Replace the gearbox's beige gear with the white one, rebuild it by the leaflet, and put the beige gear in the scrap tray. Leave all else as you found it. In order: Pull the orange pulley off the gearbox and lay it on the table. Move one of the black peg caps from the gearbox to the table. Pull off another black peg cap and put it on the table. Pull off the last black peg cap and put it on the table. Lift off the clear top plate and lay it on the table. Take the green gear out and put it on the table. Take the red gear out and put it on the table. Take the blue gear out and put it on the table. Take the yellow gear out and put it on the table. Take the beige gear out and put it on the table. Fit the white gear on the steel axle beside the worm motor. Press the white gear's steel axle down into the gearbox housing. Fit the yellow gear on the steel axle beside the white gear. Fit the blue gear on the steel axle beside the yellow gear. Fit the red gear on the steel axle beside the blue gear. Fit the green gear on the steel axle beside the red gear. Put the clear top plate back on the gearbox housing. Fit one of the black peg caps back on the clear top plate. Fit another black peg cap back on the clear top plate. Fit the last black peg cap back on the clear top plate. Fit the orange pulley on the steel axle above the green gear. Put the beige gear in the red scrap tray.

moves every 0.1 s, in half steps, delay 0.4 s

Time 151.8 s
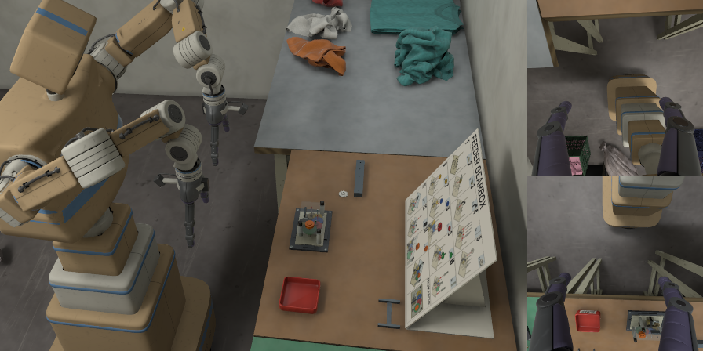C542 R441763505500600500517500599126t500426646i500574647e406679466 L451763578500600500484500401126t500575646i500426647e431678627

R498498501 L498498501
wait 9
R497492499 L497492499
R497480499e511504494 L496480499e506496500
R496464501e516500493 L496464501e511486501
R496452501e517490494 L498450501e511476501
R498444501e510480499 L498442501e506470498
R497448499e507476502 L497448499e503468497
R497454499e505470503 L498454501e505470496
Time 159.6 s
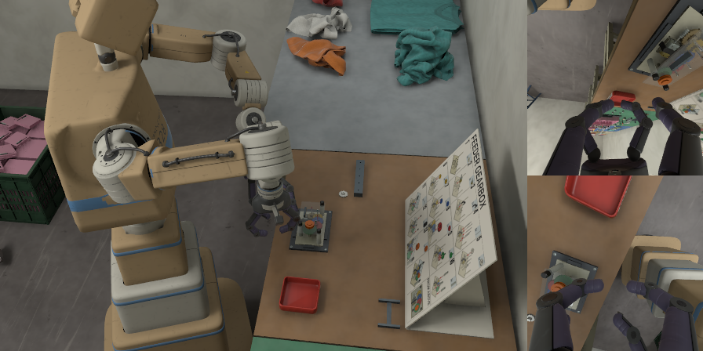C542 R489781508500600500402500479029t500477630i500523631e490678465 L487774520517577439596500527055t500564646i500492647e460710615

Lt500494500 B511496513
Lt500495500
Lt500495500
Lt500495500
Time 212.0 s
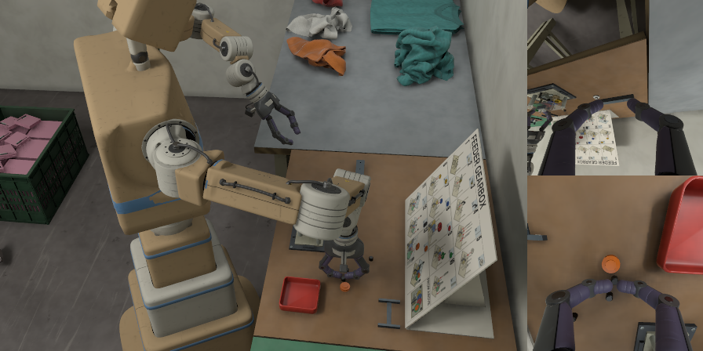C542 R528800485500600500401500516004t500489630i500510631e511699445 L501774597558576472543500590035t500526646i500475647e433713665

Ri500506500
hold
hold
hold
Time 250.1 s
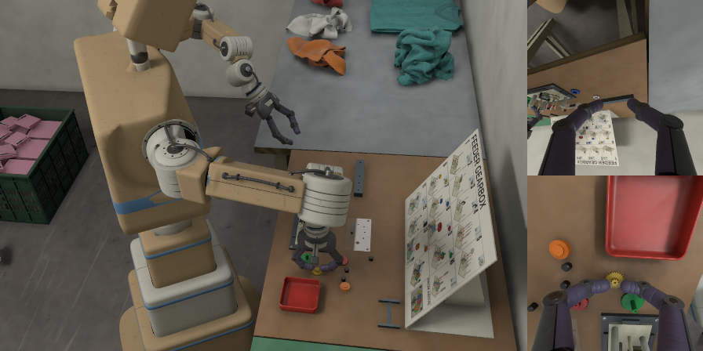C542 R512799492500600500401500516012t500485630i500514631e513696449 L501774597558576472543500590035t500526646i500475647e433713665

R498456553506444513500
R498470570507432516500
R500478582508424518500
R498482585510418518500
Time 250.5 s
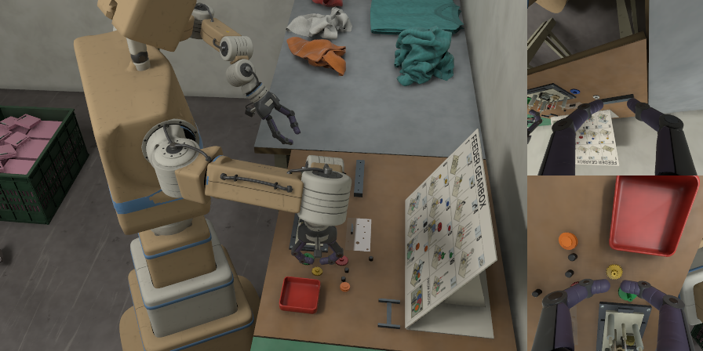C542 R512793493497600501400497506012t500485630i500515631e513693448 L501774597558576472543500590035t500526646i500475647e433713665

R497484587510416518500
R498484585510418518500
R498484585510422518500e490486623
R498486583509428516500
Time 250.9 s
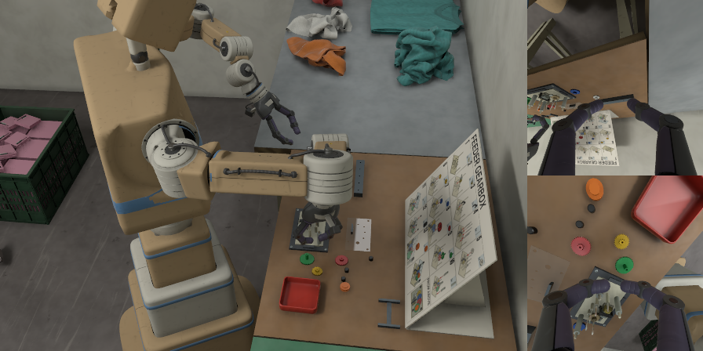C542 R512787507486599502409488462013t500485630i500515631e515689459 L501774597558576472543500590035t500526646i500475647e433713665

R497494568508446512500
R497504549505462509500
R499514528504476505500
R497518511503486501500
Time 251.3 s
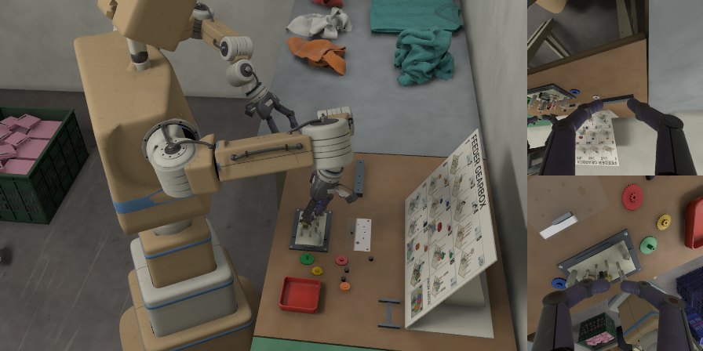C542 R512784524472596497447482417013t500485630i500515631e516687482 L501774597558576472543500590035t500526646i500475647e433713665

R498512501502494499500
hold
hold
R499498496500500500500
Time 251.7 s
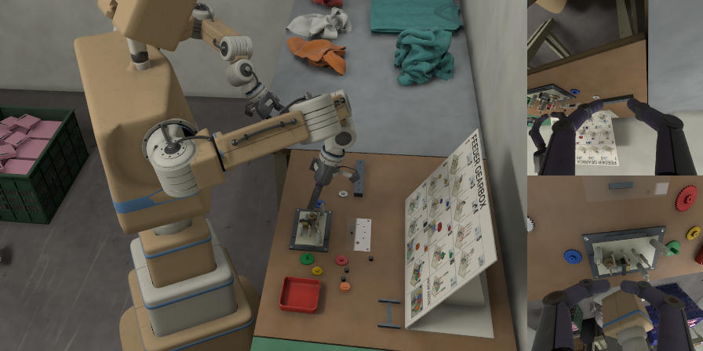C542 R512784536467594491476483404013t500485630i500515631e511688500 L501774598558576472543500590035t500526646i500475647e433713665

hold
hold
hold
hold
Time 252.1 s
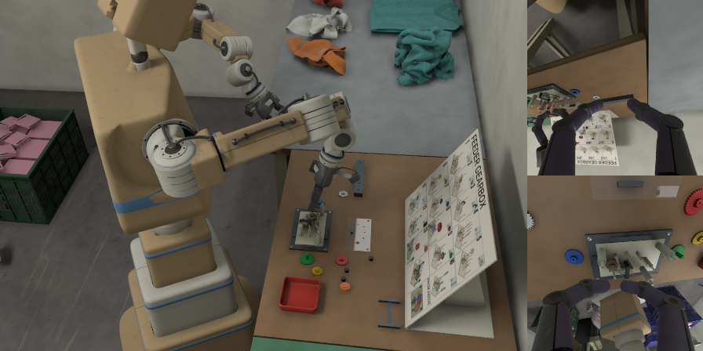C542 R512786536468594491479483404013t500485630i500515631e511689501 L501774597558576472543500590035t500526646i500475647e433713665

hold
R498498494
hold
hold
R497498497
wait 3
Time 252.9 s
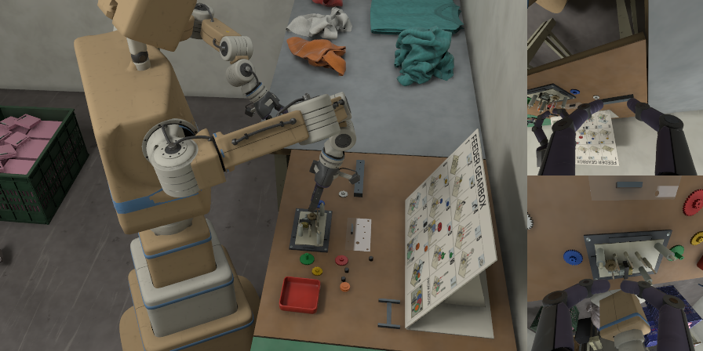C542 R512786536467594490479483404013t500485630i500515631e511689501 L501774597558576472543500590035t500526646i500475647e433713665

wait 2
R497512499
R497526499
R497536497
R499536496
R497530497
R497518499
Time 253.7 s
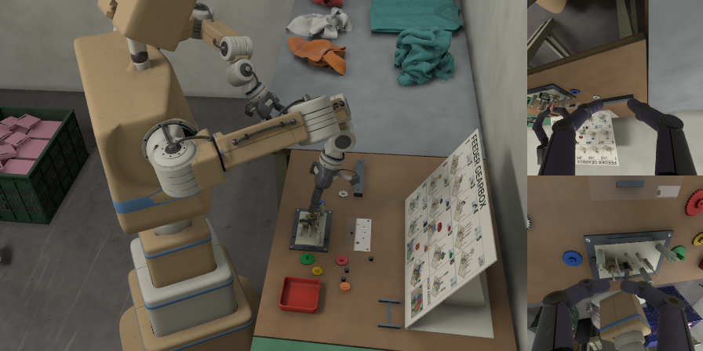C542 R512788536467594490479483404013t500485630i500515631e511690501 L501774597558576472543500590035t500526646i500475647e433713665

R497508497
hold
hold
Rt500506500i500495500
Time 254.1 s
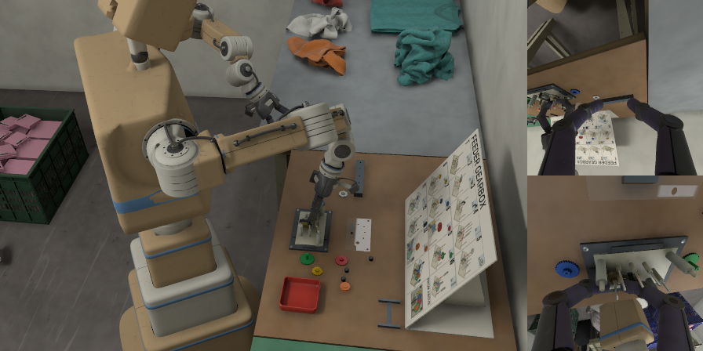C542 R511795536467594490479483404013t500485630i500515631e510696503 L501774597558576472543500590035t500526646i500475647e433713665

hold
Rt500505500i500495500
Rt500498500i500495500
Rt500500499i500498499
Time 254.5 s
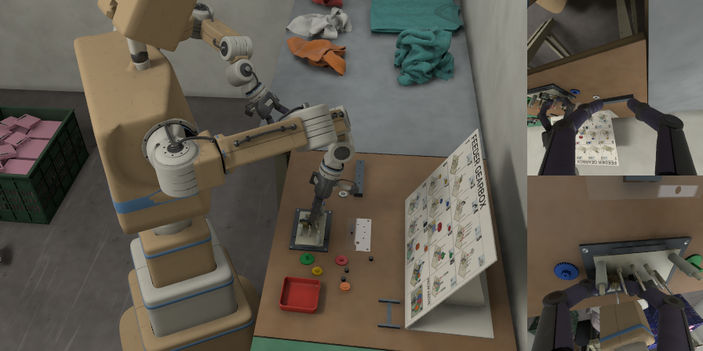C542 R511796536467594490479483404012t500486630i500514630e510696503 L501774597558576472543500590035t500526646i500475647e433713665

Rt500502498i500496497
hold
Rt500504499i500496498
hold
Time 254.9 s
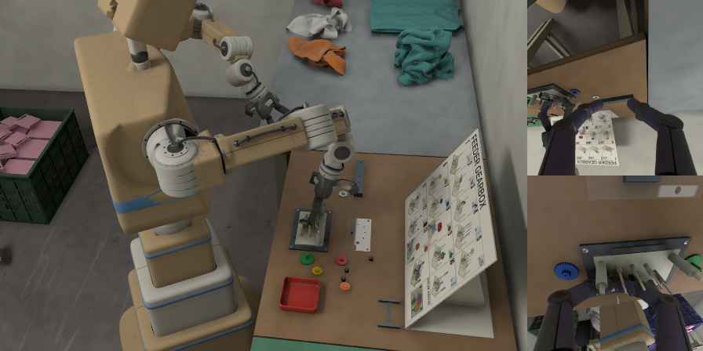C542 R511796536468594490479483404004t500489630i500509631e510696503 L501774598558576472543500590035t500526646i500475647e433713665

hold
hold
R499496496t500503498
hold
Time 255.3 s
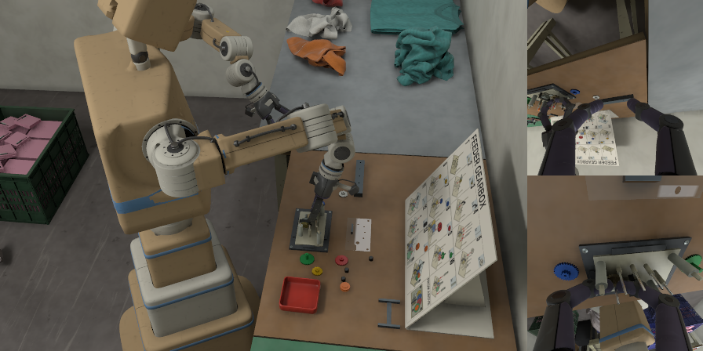C542 R512796536468594490479483404003t500490630i500509630e510696503 L501774597558576472543500590035t500526646i500475647e433713665

R497494499
R497490499
R497486499
R497480497
R497472497
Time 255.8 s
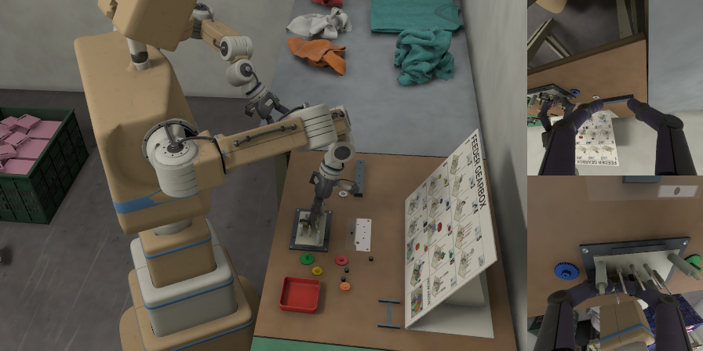C542 R512796536468594490479483404003t500490630i500509631e510696503 L501774597558576472543500590035t500526646i500475647e433713665

R497466497
R499462498
R499462496
R497468497
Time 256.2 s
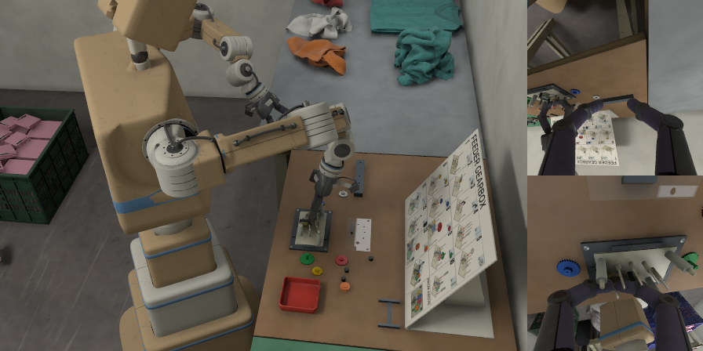C542 R512794536468594490479483404003t500490630i500510631e510695502 L501774597558576472543500590035t500526646i500475647e433713665

R497480497
hold
hold
hold
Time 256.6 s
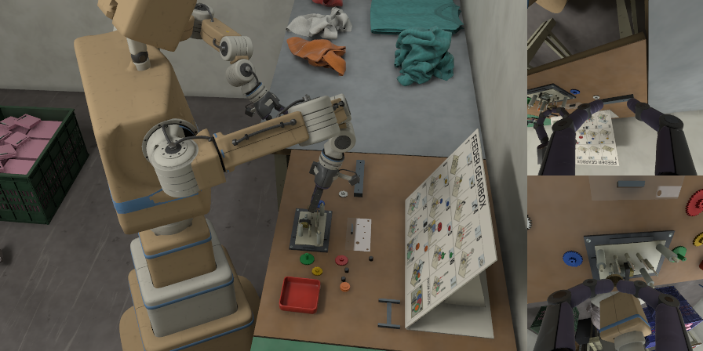C542 R512788536468594491479483404003t500490630i500510631e511690501 L501774597558576472543500590035t500526646i500475647e433713665

R497482499500502500500
R499468496500506500500
R509470482500512500500
R524482465500522500500
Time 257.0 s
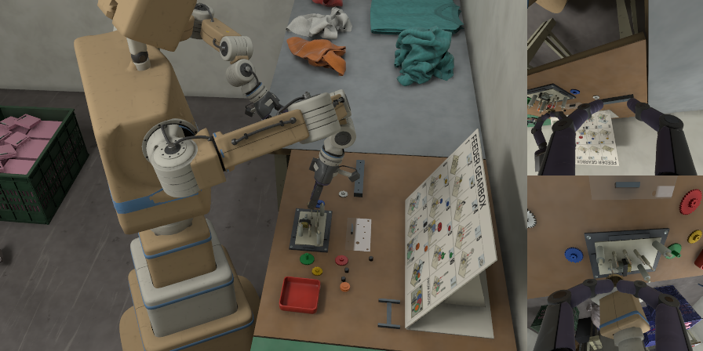C542 R512784536468594491479483404003t500490630i500510631e511688500 L501774597558576472543500590035t500526646i500475647e433713665

R542502442500542500500
R555518425500560500500
R564526412500578500500
R564526412500584500500
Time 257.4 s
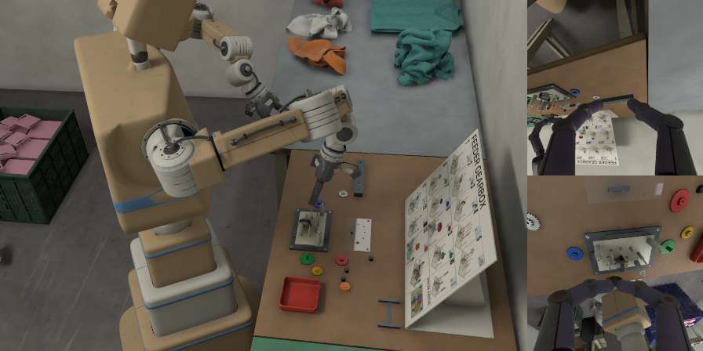C542 R513780534467594492473483405003t500490630i500510631e512685498 L501774598558576472543500590035t500526646i500475647e433713665

R562526414499588498500
R561524417499588498500
R562524414499588498500
R562524414501584497500
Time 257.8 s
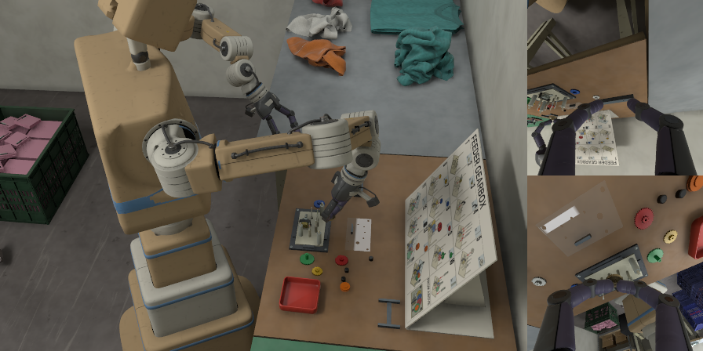C542 R525784519467594508434483427003t500490630i500510631e516689480 L501774597558576472543500590035t500526646i500475647e433713665

R555524423499568498500
R545522439500550500500
R529526461500532500500
R515530480499520498500
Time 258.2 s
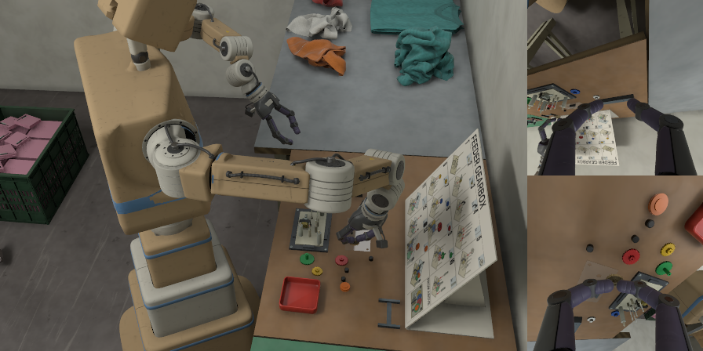C542 R538789502478594525404483479003t500490630i500509631e515695457 L501774597558576472543500590035t500526646i500475647e433713665

R504528492499510498500
R499522498t500502499i500496498
Rt500501499i500499499
R496502501t500499500i500501500
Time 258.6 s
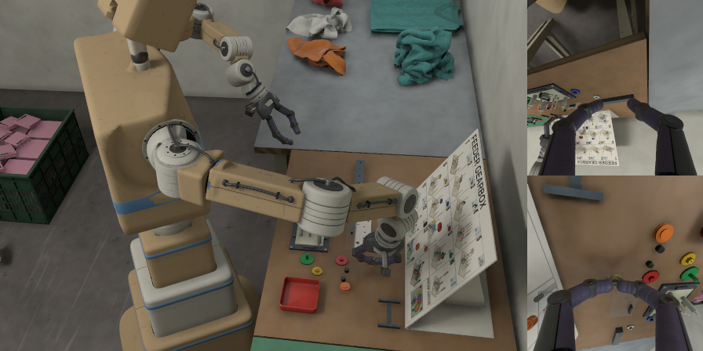C542 R547795492487594531402483510003t500490630i500509631e512700448 L501774597558576472543500590035t500526646i500475647e433713665

Rt500496500i500503500
Rt500495500i500505500
hold
hold
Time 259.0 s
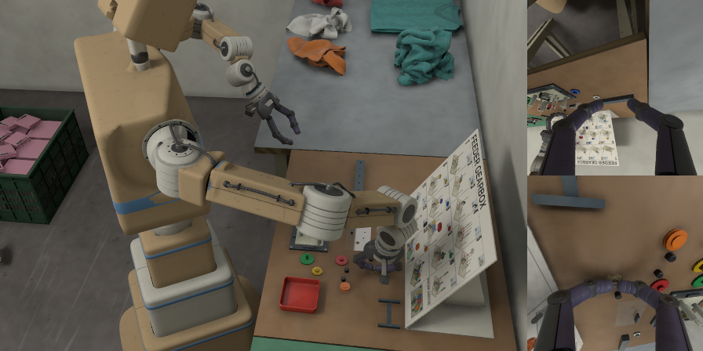C542 R547799491488594531402483513003t500490630i500510631e512704449 L501774597558576472543500590035t500526646i500475647e433713665

hold
hold
hold
hold
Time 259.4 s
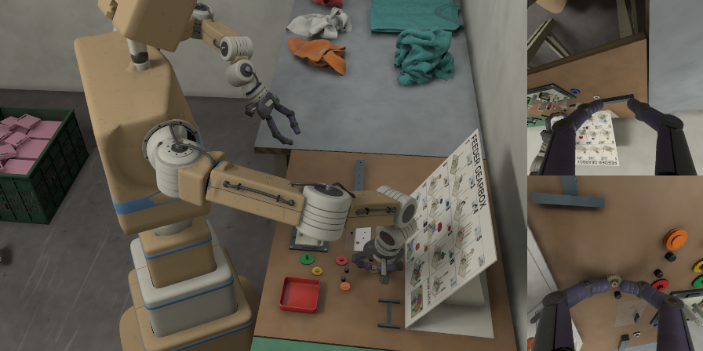C542 R547800491488594531402483513012t500485630i500514630e512704449 L501774597558576472543500590035t500526646i500475647e433713665

hold
R497496503
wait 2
R498496501
hold
R498492501
R497474503499494496500
R494454508496486495500t500494500i500506500
R492440526495472491500t500492500i500508500
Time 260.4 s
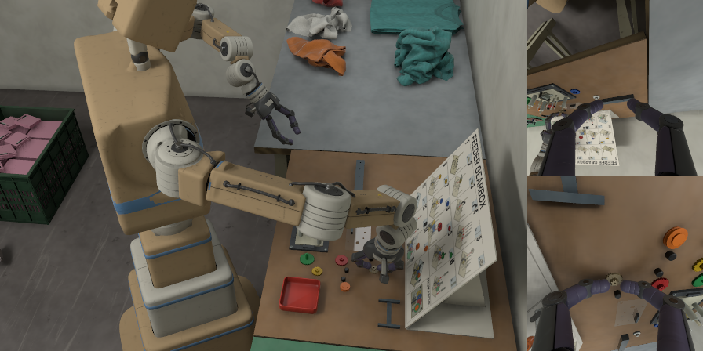C542 R547799491488594531402483513013t500485630i500515631e512704449 L501774597558576472543500590035t500526646i500475647e433713665

R488442548492462488500
R483458577487446481500e517458564
R479476602486432475500
R476490613483422474500
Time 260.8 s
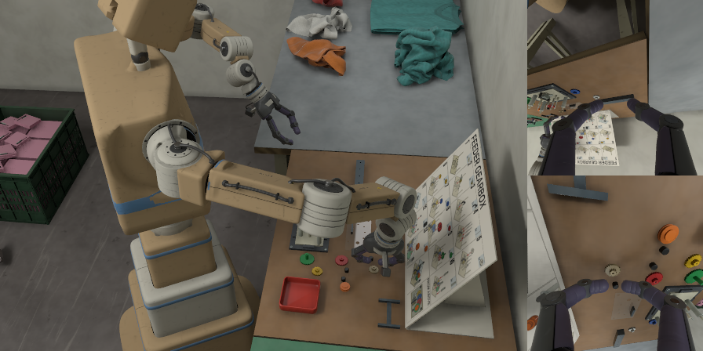C542 R547794492489595529401486507019t500482630i500517631e512701448 L501774597558576472543500590035t500526646i500475647e433713665

R473494618482414472500
R474496614482412470500
R473496612483412468500
R474498614483412468500
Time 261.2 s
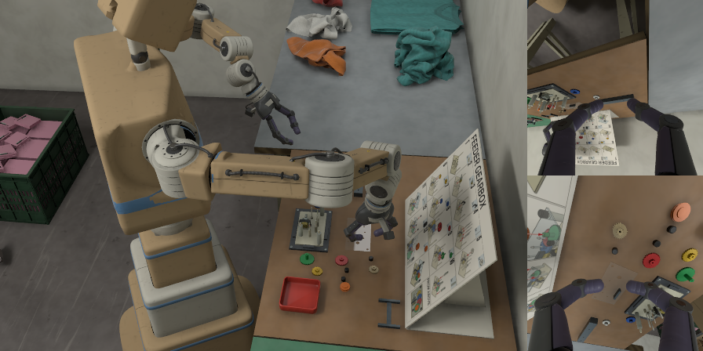C542 R545787509493598517406499467029t500477630i500522631e515693458 L501774597558576472543500590035t500526646i500475647e433713665

R475498616483412468500
R475500611484422471500
R478504600486434475500
R481520578490450482500e460534576
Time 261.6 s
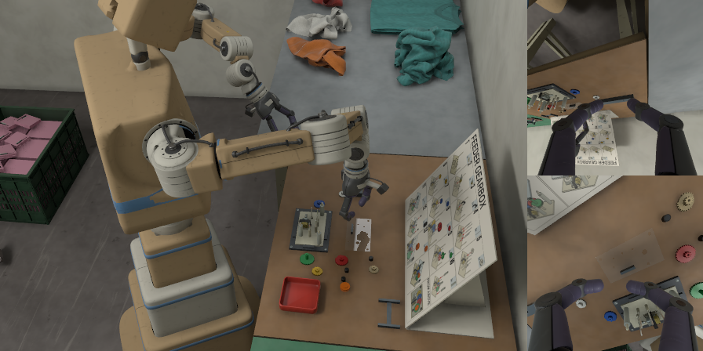C542 R540787532508600504443508418029t500477630i500522631e516689483 L501774597558576472543500590035t500526646i500475647e433713665

R488532552494462487500e474550549
R491538524497476490500e487552519
R496532506498486494500e494540506
R497516499e498528501
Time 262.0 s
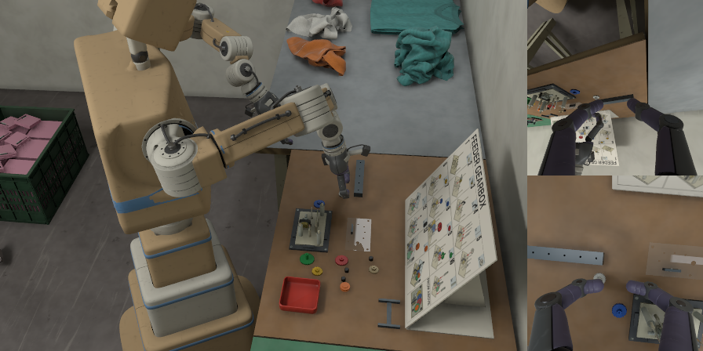C542 R537788554525597501494503400029t500477630i500522631e508688507 L501774598558576472543500590035t500526646i500475647e433713665

R499504498501498497500e500514500
hold
hold
hold
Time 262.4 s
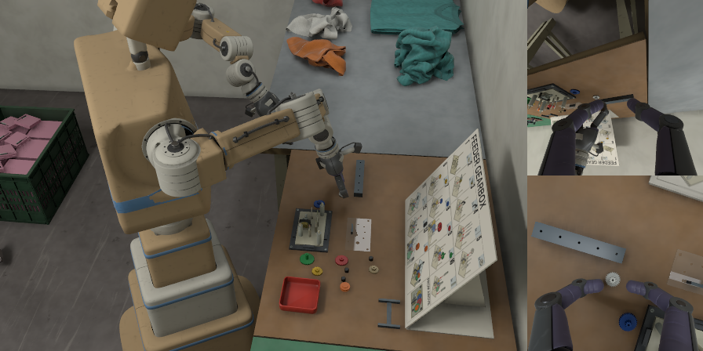C542 R535795559530595502510499400029t500477630i500522631e504697513 L501774597558576472543500590035t500526646i500475647e434713665

hold
hold
R498498494
hold
R498498494
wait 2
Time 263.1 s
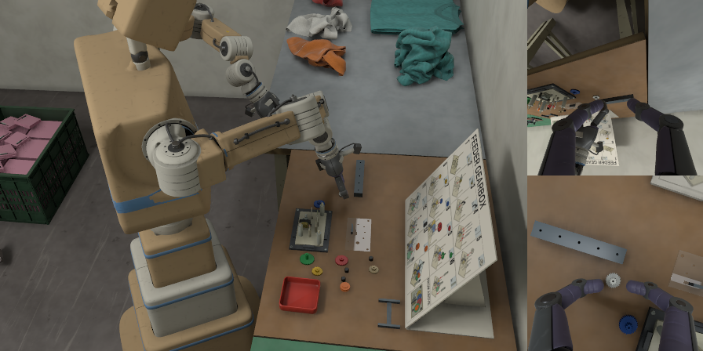C542 R536795560531595503510500401029t500477630i500522631e504698513 L501774598558576472543500590035t500526646i500475647e433713665

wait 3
R496504501
R496512506
R497520503e491530511
R497522499e494534506
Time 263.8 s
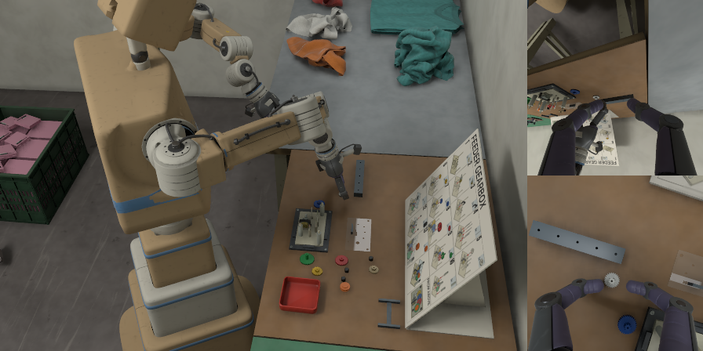C542 R536795559531595503510500401029t500477630i500522631e505698513 L501774598558576472543500590035t500526646i500475647e433713665

R499518496e495526504
R499510496e497520503
R499504498
hold
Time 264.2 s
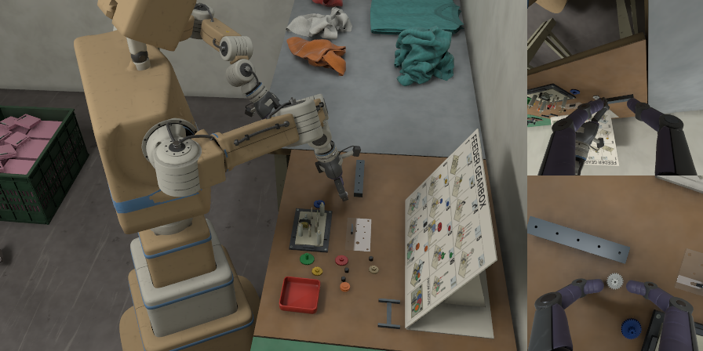C542 R535799560531595503510500401029t500477630i500522631e504701514 L501774598558576472543500590035t500526646i500475647e433713665

R499498496
Rt500506500i500495500
hold
Ri500495500
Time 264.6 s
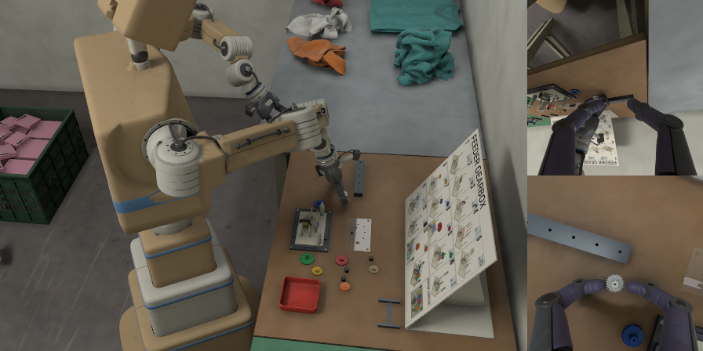C542 R535801560531595503510500401029t500477630i500522631e503705514 L501774597558576472543500590035t500526646i500475647e433713665

Rt500502500i500495500
Rt500502500i500495500
Rt500502500i500498500
Rt500500499i500496498
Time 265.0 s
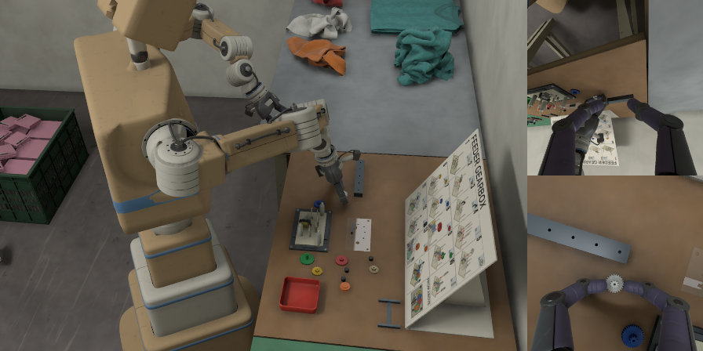C542 R535801560531595503510500401020t500482630i500519630e503705514 L501774597558576472543500590035t500526646i500475647e433713665

Rt500501498i500495497
Rt500503498i500493497
hold
Rt500505498i500493497
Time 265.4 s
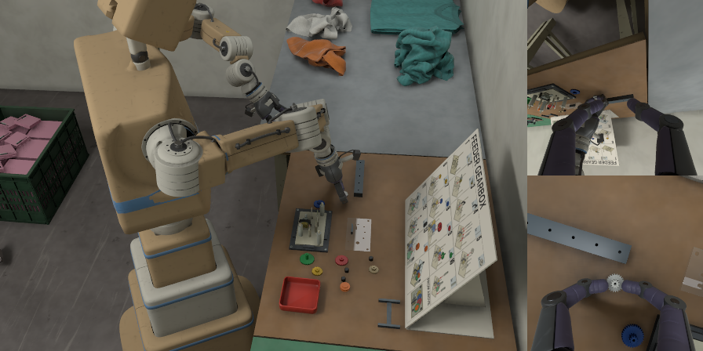C542 R535801560531595503510500401016t500483630i500516631e503705513 L501774597558576472543500590035t500526646i500475647e433713665

Ri500492496
Rt500506498i500491496
Rt500506497i500490495
R497496497
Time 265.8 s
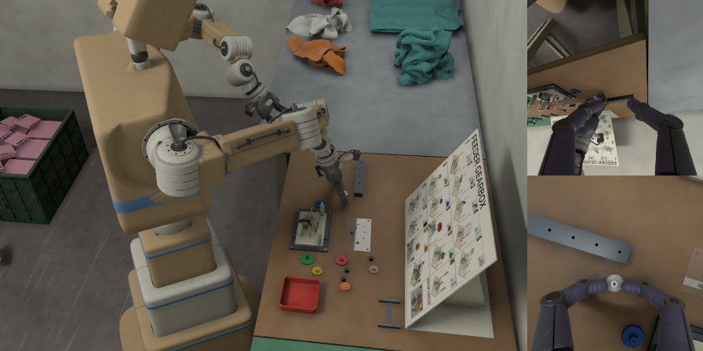C542 R535801560531595503510500401016t500482630i500515631e503705513 L501774598558576472543500590035t500526646i500475647e433713665

Rt500507497i500488494
R499494498
Rt500508496i500487493
R499494496
R497492497
R497476497
R496460495500504500500
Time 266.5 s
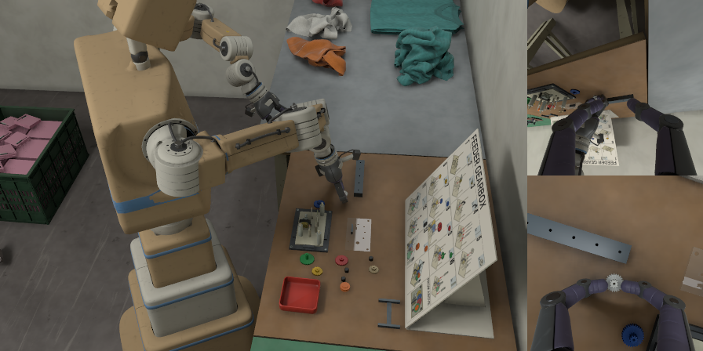C542 R535801560531595503510500401016t500482630i500515631e503705513 L501774597558576472543500590035t500526646i500475647e433713665

R489448487500508500500
R477448476501512502500
R462454460501516502500
R450464445498520501500
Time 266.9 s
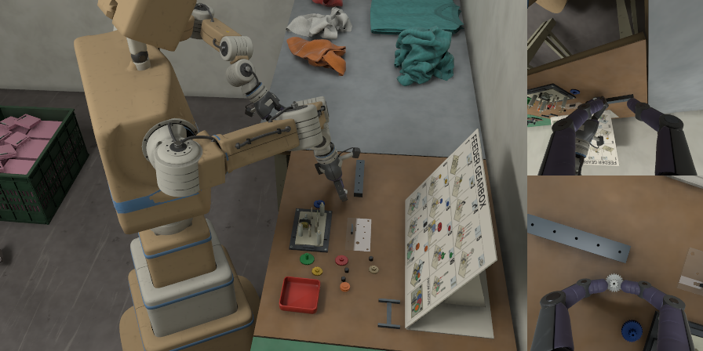C542 R535799560531595503510500401016t500482630i500515631e504703513 L501774597558576472543500590035t500526646i500475647e433713665

R438466434498526501500e515466474
R430468426500530500500e509448482 Le502498499
R435472431498526501500e501444491
R445480440499522503500e496452499
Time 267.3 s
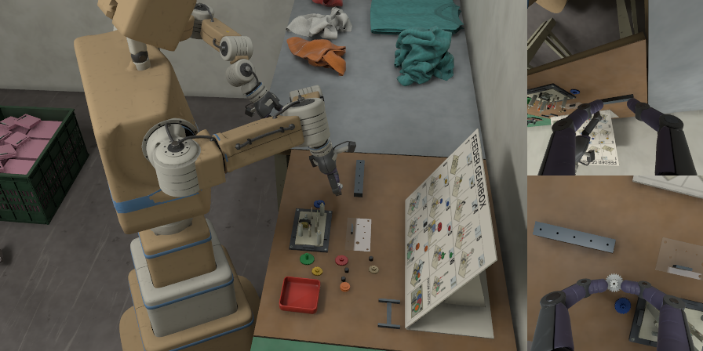C542 R531790556531595501502501400016t500482630i500515631e507697508 L501774598558576472543500590035t500526646i500475647e433713665

R457492453499516503500e493464504
R469508464499510503500e494486506
R483516480498506501500e499510504
R491518490498504501500e501518504
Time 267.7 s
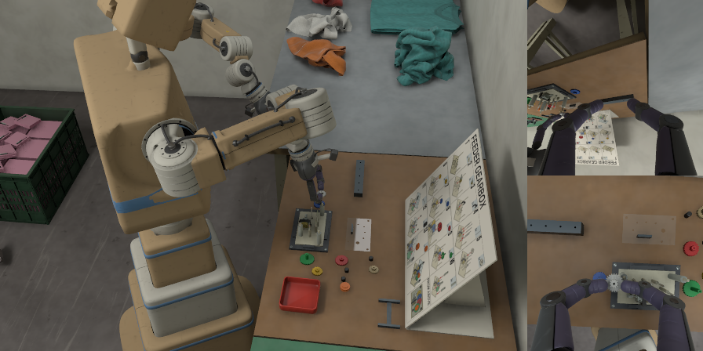C542 R517783541531595495483501401016t500482630i500515631e509687504 L501774597558576472543500590035t500526646i500475647e433713665

R497512497
hold
hold
hold
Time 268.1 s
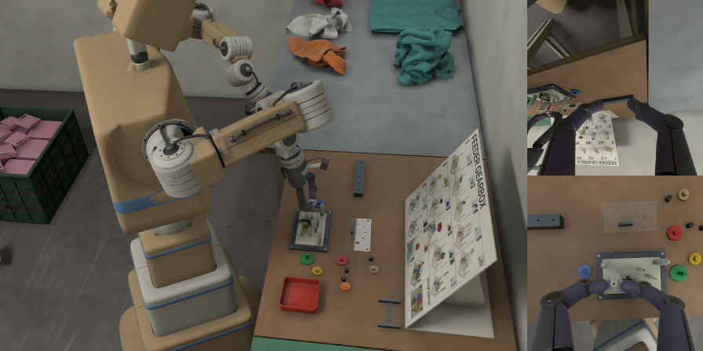C542 R512785536530595493476500403016t500482630i500515631e509684504 L501774598558576472543500590035t500526646i500475647e433713665

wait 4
R497498497502500499500
R495498497506500498500
R495500497506500498500
R497502499
R499506496
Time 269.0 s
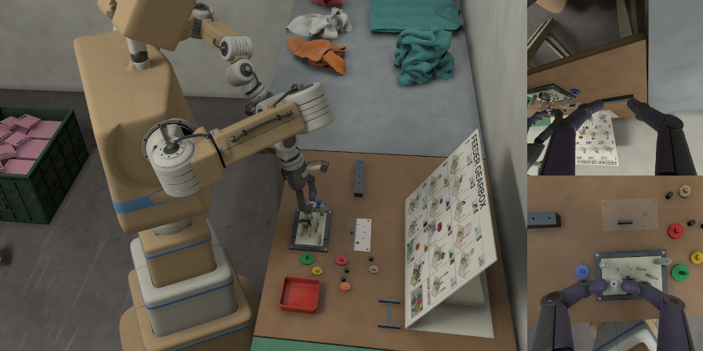C542 R512786536530595492476500403016t500482630i500515631e509685505 L501774597558576472543500590035t500526646i500475647e433713665

R499508498
R499508498
R499508498
R499508498
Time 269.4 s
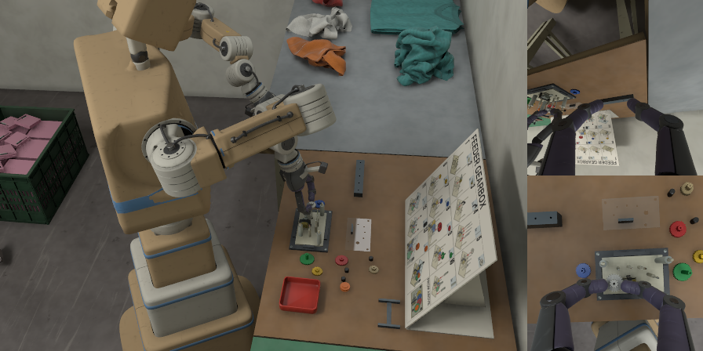C542 R511786536531595495476503403016t500482630i500515631e509686504 L501774597558576472543500590035t500526646i500475647e433713665

R499510496
R499508496
R499508498
R497508499
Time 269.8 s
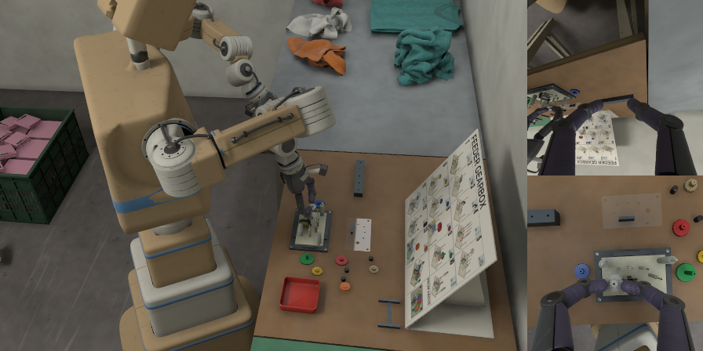C542 R511789536531595495476503403016t500482630i500515631e509687504 L501774598558576472543500590035t500526646i500475647e433713665

R497510499
R497510499
R499508498
R499506496
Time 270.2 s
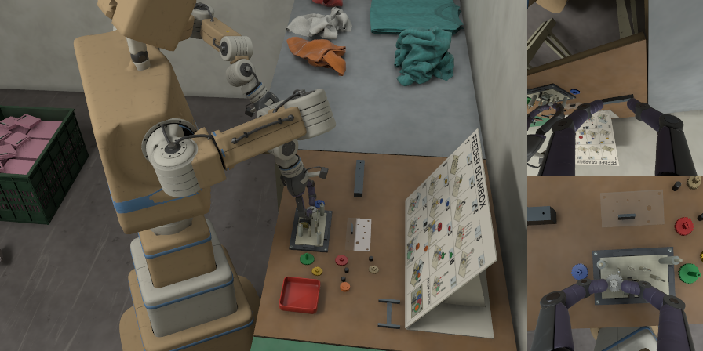C542 R512791536531595495476503403016t500482630i500515631e509689505 L501774597558576472543500590035t500526646i500475647e433713665

hold
Rt500509494i500488494
hold
hold
